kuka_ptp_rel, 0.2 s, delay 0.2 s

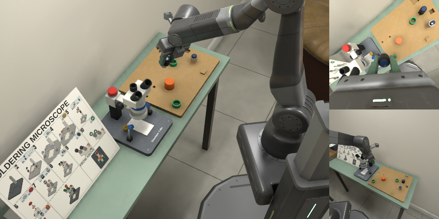R joints -59 22 99 -4 40 39, 364 369 239, 20 26 -95, 41 -90 -15, 30. Torso joints 417. Base. Camera -688 505 1236, 63 -8 -77, -13 -99 -1

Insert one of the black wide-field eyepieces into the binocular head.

PTP_REL {A1 -6.83, A2 -2.52, A3 1.57, A4 -5.36, A5 -0.03, A6 10.51}
GRIP(21.7)
